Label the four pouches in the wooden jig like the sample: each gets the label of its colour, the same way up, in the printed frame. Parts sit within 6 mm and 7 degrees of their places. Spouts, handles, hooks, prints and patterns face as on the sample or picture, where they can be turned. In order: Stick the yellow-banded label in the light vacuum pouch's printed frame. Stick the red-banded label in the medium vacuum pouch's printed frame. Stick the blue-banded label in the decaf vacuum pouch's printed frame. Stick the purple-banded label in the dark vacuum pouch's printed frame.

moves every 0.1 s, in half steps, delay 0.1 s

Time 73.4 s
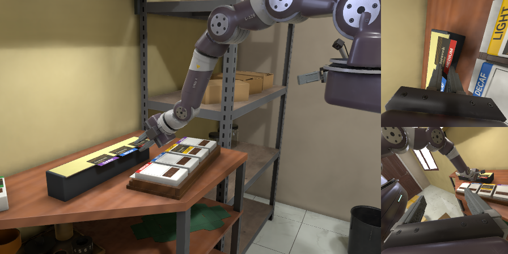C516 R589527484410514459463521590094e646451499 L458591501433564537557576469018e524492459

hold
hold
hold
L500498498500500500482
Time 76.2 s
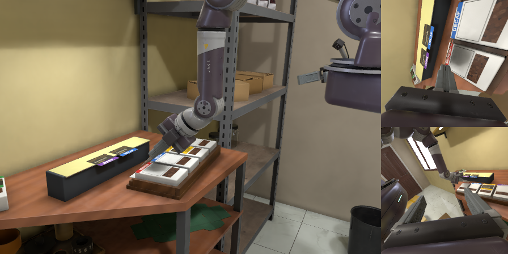C516 R589527484410514459463521590094e646451499 L474585462436571527567570474000e519473444

L512538481491498485500
L511526493495500487500
L508512497497500494500
hold
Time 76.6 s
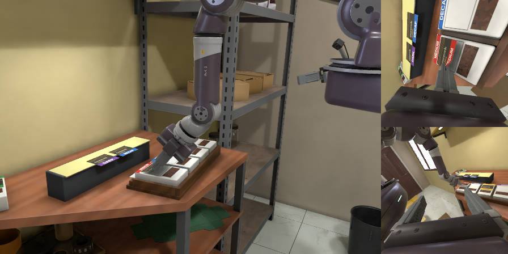C516 R589527485410515459463521590094e646451499 L476592458443579523573562472000e517477442

hold
hold
L506504499500500498500
L508510499500500496500
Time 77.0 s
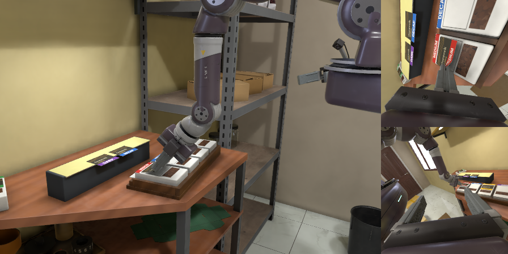C516 R589527484410514459463521590094e646451499 L477593458443579523574561471000e517477442

L502514500
L498512502
L498506502
hold
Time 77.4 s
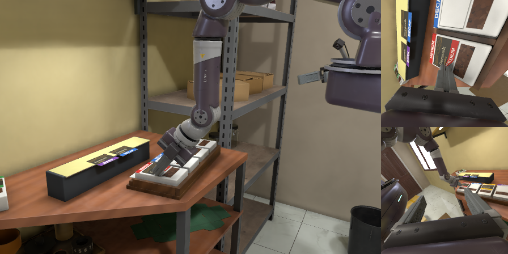C516 R589527484410514459463521590094e646451499 L477595458444580523575560472000e517479442

hold
hold
L500498500
L502492500
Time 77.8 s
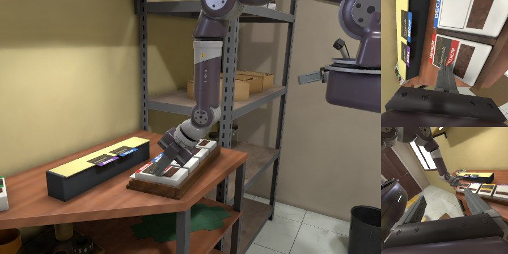C516 R589527484410514459463521590094e646451499 L477595458444580523574560472000e517479442

L504492500
L504492500
hold
hold
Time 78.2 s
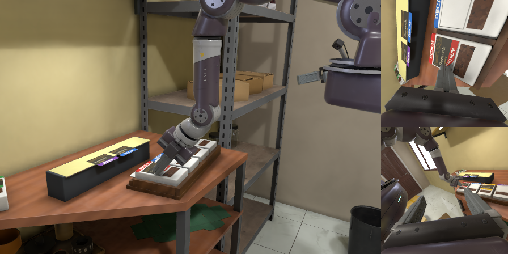C516 R589527484410515459463521590094e646451499 L477594458444580523575560471000e517478442

hold
L502498500
L502500500500502500510
L502500500
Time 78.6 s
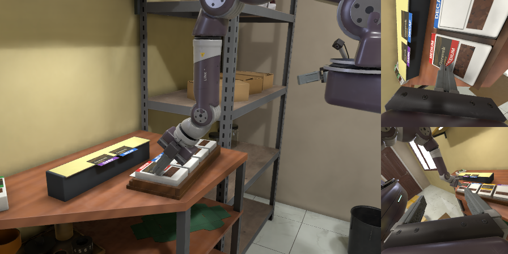C516 R589527484410515459463521590094e646451499 L477594458444580523575560471000e517478442

hold
hold
L504498498
L509490495
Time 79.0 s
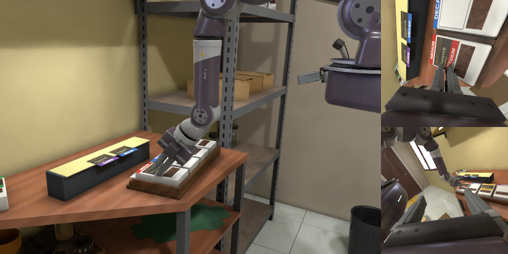C516 R589527484410514459463521590094e646451499 L477594458445580523574560471010e517478442

L515482493
L511482495
L500488500
L489500505
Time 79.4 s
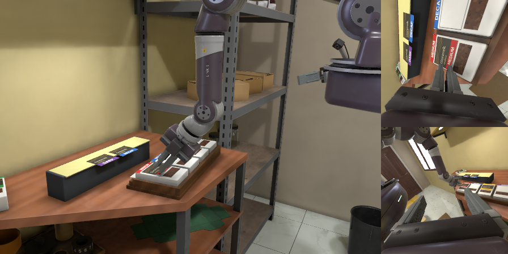C516 R589527484410514459463521590094e646451499 L479592457445580523574560471010e518476442

L483512506
L487516505
L494512501500498502500
L502506498
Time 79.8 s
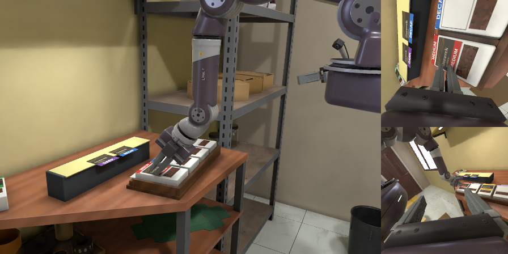C516 R589527484410515459463521590094e646451499 L476594459445580523575560471010e517478442

hold
L502502500
hold
L502500500
L500486500500500502500
L496472504502502504508
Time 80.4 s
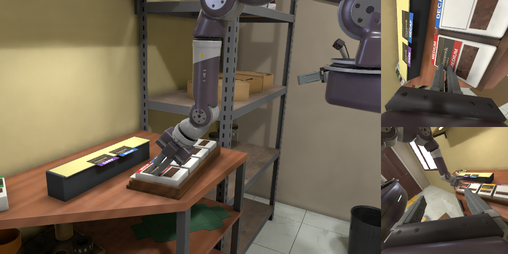C516 R589527484410514459463521590094e646451499 L476594459444580522574560471010e517479442

L480458516505504509500
L463456529507506513500
L447472545507508515500
L436490556507510515500
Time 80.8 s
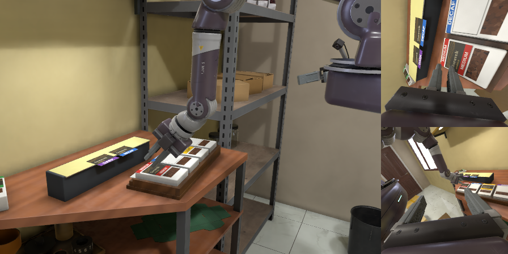C516 R589527484410514459463521590094e646451499 L471587462440575526570566471018e518474442

L434498560509512515500
L440500554507510515500
L454498540505508513500
L471496527505506509500
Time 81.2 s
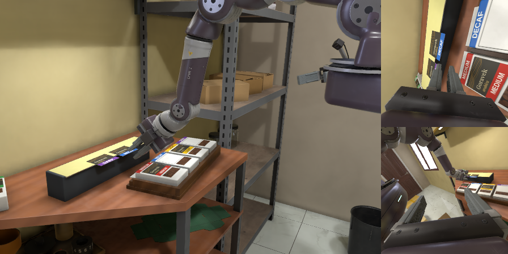C516 R589527484410515459463521590094e646451499 L457587474434568534560574469018e516481444

L487498513
L498498504
hold
hold
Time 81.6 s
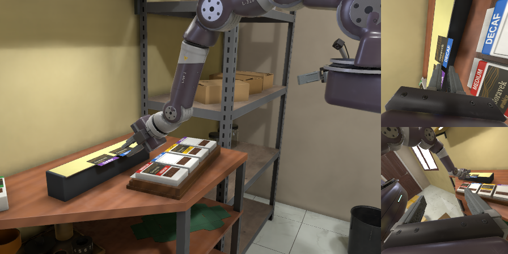C516 R589527484410514459463521590094e646451499 L452587478433564537557577469018e516485445

L491512505
L481524512498502500500
L479526514
L481516512
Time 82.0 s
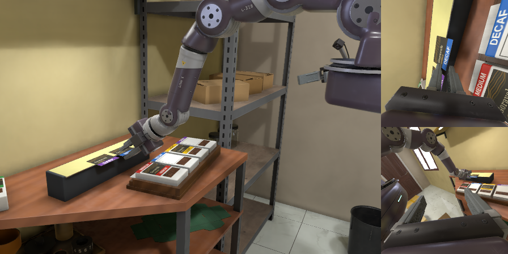C516 R589527484410514459463521590094e646451499 L449590479433565537556576468018e516488445

L489502507
L496490502
L500484500
L504488498
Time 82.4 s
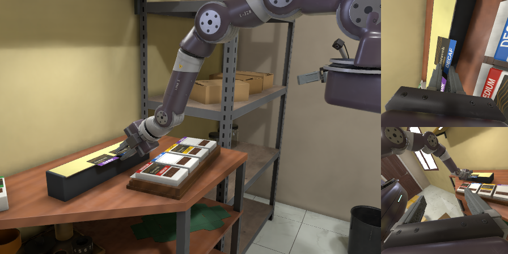C516 R589527484410514459463521590094e646451499 L447590481433565537556576468018e515491445

hold
hold
L502498498500500502482
hold
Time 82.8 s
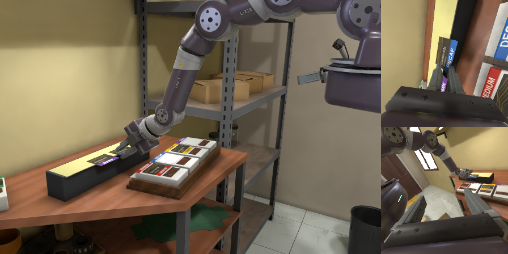C516 R589527484410514459463521590094e646451499 L447590481433565537556576468018e515490445

hold
hold
hold
L502498500494498503500
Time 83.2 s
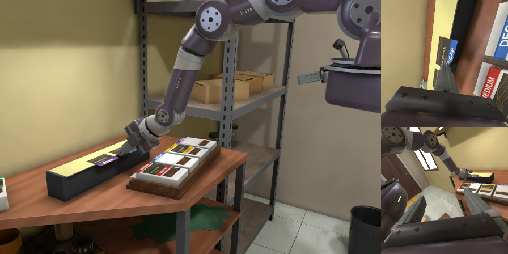C516 R589527484410514459463521590094e646451499 L447590481433564537556577468000e515490445

L502494500487498507500
L502490500489500505500
L504488500496500504500
L504486500
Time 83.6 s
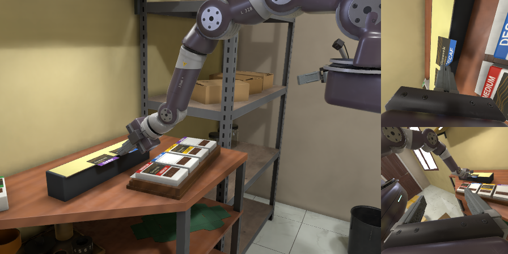C516 R589527485410515459463521590094e646451499 L447589481431565532554576463000e516490447

L504488500500500502500
L504490498
hold
L502498498
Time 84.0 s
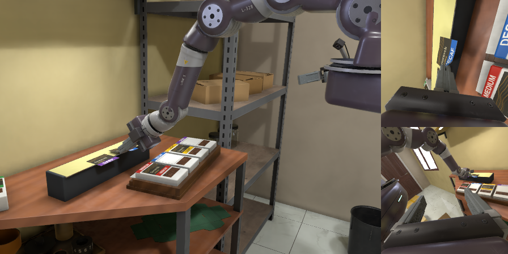C516 R589527484410514459463521590094e646451499 L448588481430564532553576462000e517488448

L513486493504500496500
L528472485511498495500
L552464483511496493500
L574468487509494489500
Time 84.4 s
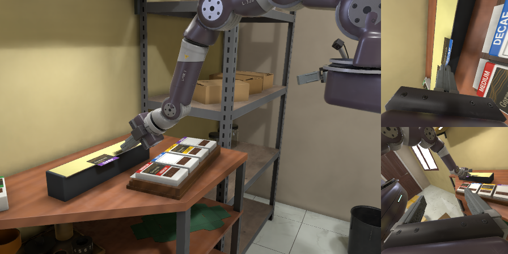C516 R589527484410514459463521590094e646451499 L451584479432564534555576467000e517484446

L593484499505492490500
L602502508501490492500
L605512512497488492500
L599518512495488489500
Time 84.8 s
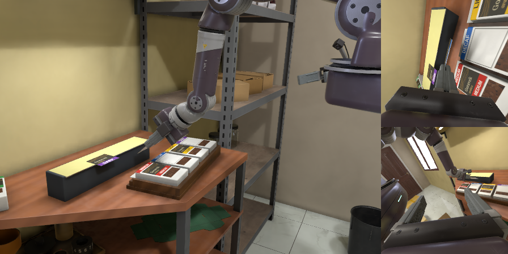C516 R589527484410514459463521590094e646451499 L473582480434569531563573473000e525474454

L578532508493492485500
L548542503494496483500
L528538499494498483500
L517528496493500487500
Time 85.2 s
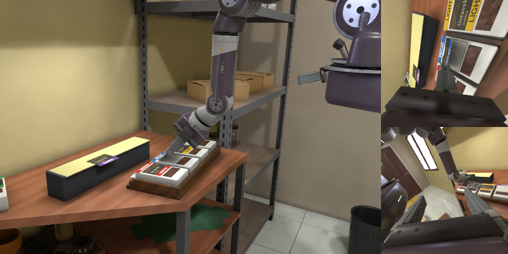C516 R589527484410514459463521590094e646451499 L485589481440576525571565473000e529476459

L508514497
L504502498500500498500
L502498498
hold
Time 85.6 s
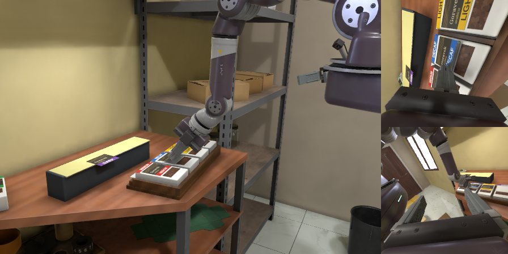C516 R589527484410514459463521590094e646451499 L486592480443579523574562472000e529477459

hold
hold
L500504498498500498500
L500510498496502496500
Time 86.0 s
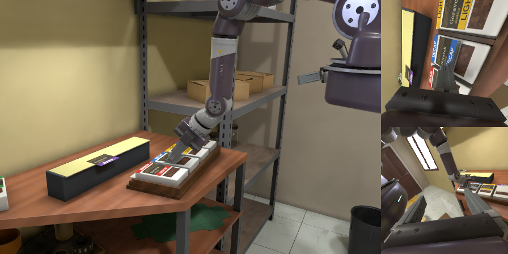C516 R589527484410514459463521590094e646451499 L486592480443579523574561472000e529477459

L498512500
L496510502500500500500
L496508502
hold
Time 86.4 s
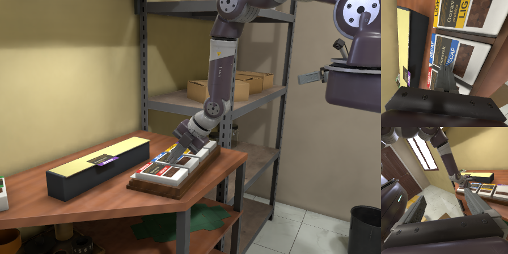C516 R589527484410514459463521590094e646451499 L486594480444580523574560470000e529479459

hold
hold
L498498500
L502492500
